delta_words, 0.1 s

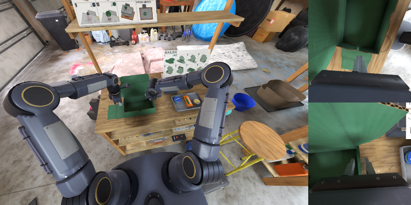R -11 612 523, -5 93 37, 98 -2 18, 30. L -242 587 449, 0 100 1, 30 1 -95, 0. Base. Head -12 52. Camera 1561, 0 79 62, 100 0 0

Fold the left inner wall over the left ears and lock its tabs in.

R left 3 up 23 near 7 tipnear 10 tipright 1 open 20 L left 17 near 2 ccw 9 open 1 B500500500
